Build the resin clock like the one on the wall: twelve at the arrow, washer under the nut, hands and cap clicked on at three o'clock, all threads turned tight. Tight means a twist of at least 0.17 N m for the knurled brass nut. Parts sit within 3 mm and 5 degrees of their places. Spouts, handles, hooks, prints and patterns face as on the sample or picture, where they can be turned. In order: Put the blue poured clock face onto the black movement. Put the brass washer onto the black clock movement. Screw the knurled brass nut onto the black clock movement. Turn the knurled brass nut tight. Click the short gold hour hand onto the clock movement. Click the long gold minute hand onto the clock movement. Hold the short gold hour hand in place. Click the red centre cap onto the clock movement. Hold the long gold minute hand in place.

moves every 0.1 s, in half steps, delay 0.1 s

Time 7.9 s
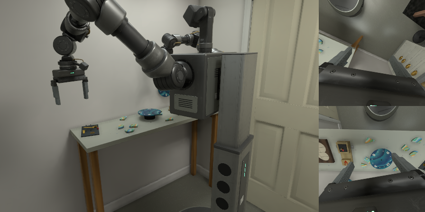C516 R510559609500600500438500422110e566484631 L410551451500600500438500422110e452465406

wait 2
R497502495498498501500
R494508490494498501500
R489512485489496501500e494522509
R483516477486494505500e494534515
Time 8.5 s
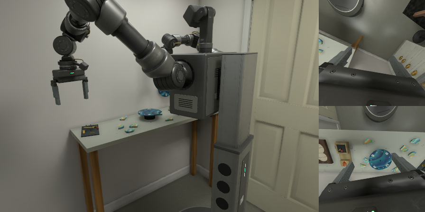C516 R509560607500600496439497421110e566486632 L410551451500600500438500422110e452465406

R478520472482492506500e494540517
R475524467478492507500e493548519
R472524462473490508500e493558521
R471526458470490511500e495566521
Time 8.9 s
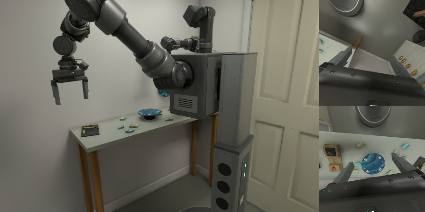C516 R504565601496598481444482419110e564496636 L410551451500600500438500422110e452465406

R467524457468490513500e499572522
R467524457466492514500e499580520
R467522459463494516500e503588519
R468520463462496520500e512596517
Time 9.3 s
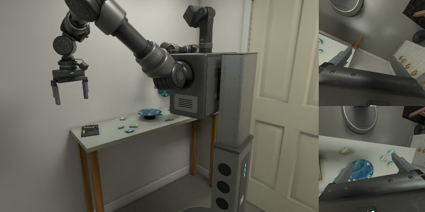C516 R498569593490592462451462422110e563507639 L410551451500600500438500422110e452465406

R469516468460498521500e519602515
R469514476460500521500e520602511
R471514485462504521500e528602505
R472514497461508523500e534602502
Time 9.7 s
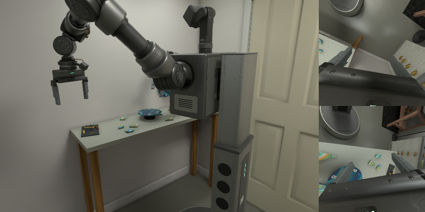C516 R492572587479576438459436435110e566527642 L410551451500600500438500422110e452465406

R477514509463512524500e544600498
R482514522465514524500e551598492
R488516534467518525500e559594488
R493522544471522524500e562590484
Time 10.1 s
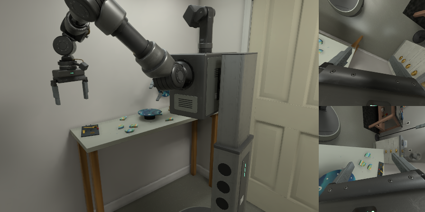C516 R487575589463554424467416457110e574546642 L410551451500600500438500422110e452465406

R499526553476524523500e565582479
R508530562478526521500e568576475
R514532567481528518500e570566474
R524536572486528517500e570558474
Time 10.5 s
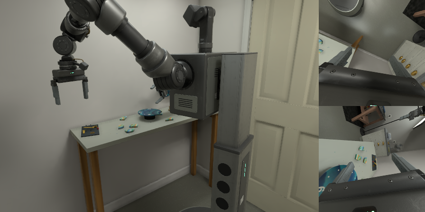C516 R488581601443533425475406477110e587563638 L410551451500600500438500422110e452465406

R529538573488528516500e569548472
R535540575491528512500e567540471
R538538571496526509500e563534470
R541538568498526508500e558528473
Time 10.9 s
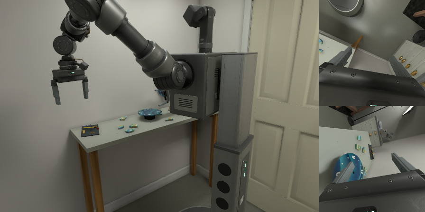C516 R494588616427522435481402489110e601573633 L410551451500600500438500422110e452465406

R542534564498524508500e556522475
R543532558499522506500e551516477
R541528551501520504500e544512480
R537524544503516503500e537508482
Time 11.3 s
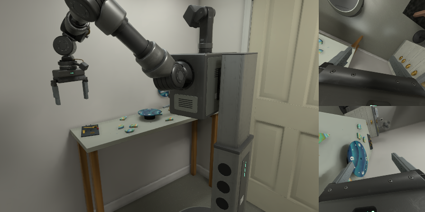C516 R502595628416518448484402493110e612578628 L410551451500600500438500422110e452465406

R532520537502514500500e530506485
R526516529502510500500
R519512521502508500500
R513508514
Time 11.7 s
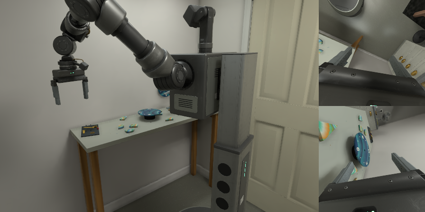C516 R509599635412517456484402493110e618579625 L410551451500600500438500422110e452465406

R505502505500502500500
R502500500500502500500
hold
hold
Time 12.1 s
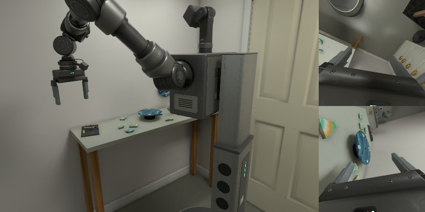C516 R510600637411517458484402493110e620579624 L410551451500600500438500422110e452465406

R500500500
R496504499500500500460
R489514495500500500460
R480524491500500500460
R465538485500500500461
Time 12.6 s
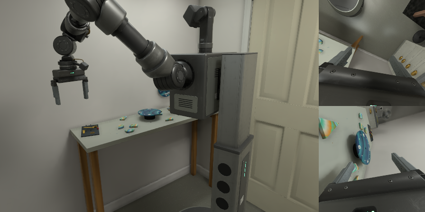C516 R509601636411517458484402493104e619579624 L410551451500600500438500422110e452465406

R454544478
R446538476
R448526477
R456514479
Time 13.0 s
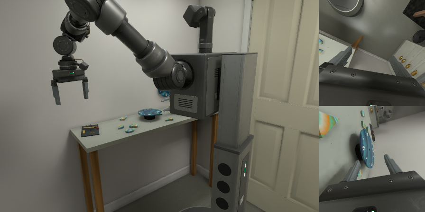C516 R500608632411517458484402493070e612585622 L410551451500600500438500422110e452465406

R467508484
R476504490
R483504492
R491502496
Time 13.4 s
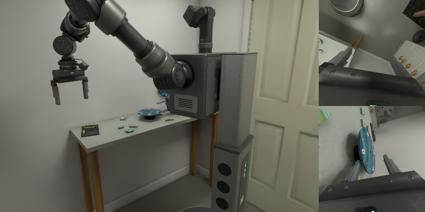C516 R493610629411517458484402492065e606588621 L410551451500600500438500422110e452465406

hold
hold
R502500500500500500460
R502500500500500500460
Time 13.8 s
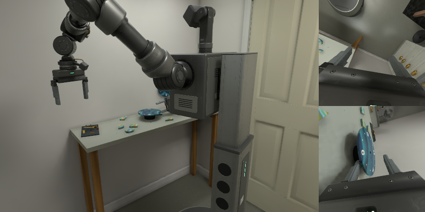C516 R492611628411517458484402492065e605588621 L410551451500600500438500422110e452465406

R500500500500500500460
R500500500500500500460
R500500500500500500463
hold
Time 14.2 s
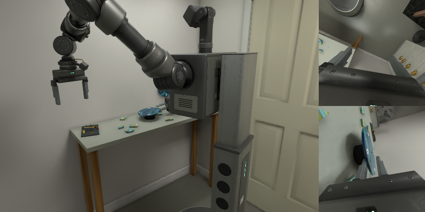C516 R492611628411517458484402492025e605588621 L410551451500600500438500422110e452465406

hold
hold
hold
hold
R500480500
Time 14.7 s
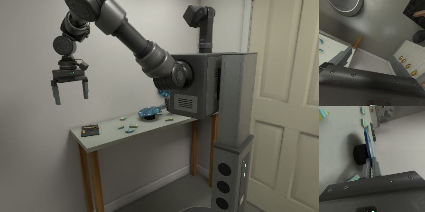C516 R492611628411518458484402492005e605588621 L410551451500600500438500422110e452465406

R502462500500502502500
R510436502500512502500
R523428506500522502500
R551438509500530502500
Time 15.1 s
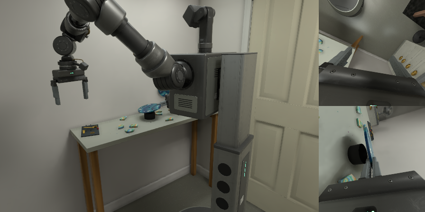C516 R494601629408519465483402493005e612588620 L410551451500600500438500422110e452465406

R578462511500534502500
R594482513500536502500
R597492516499538504500
R598498514499536504500
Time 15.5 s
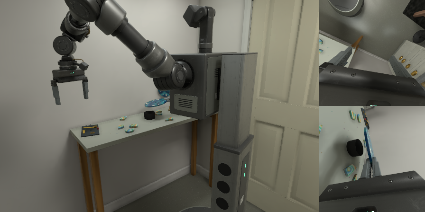C516 R508596632403519486482402497005e628588613 L410551451500600500438500422110e452465406

R598500514500538502500
R599500514500538500500
R599500516500538502500
R601502517501538502500
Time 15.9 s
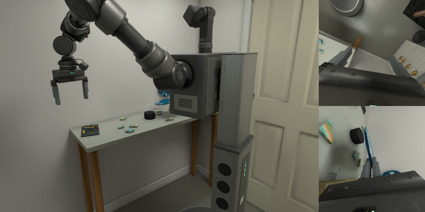C516 R528596635402519512482402502005e648587596 L410551451500600500438500422110e452465406

R601502517501538502500
R599502514501538502500
R596502513500536502500
R586508511500528502500
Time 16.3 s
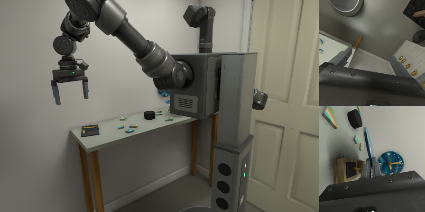C516 R548596638409518537483402507005e660586576 L410551451500600500438500422110e452465406

R568514508502518500500
R540522506
R516524502500504502500
R504518501
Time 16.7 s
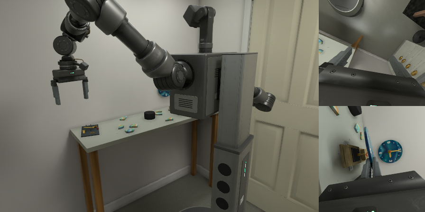C516 R560599640414518547484402508005e665585562 L410551451500600500438500422110e452465406

hold
hold
hold
R498502500
R498506500501500502500
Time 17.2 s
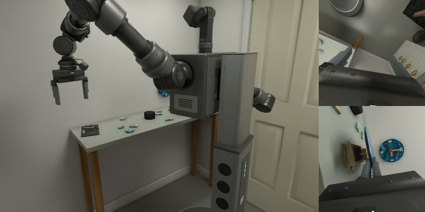C516 R561600640414518548484402509005e664586561 L410551451500600500438500422110e452465406

R500510500
R502510500
R500510500
R500510498
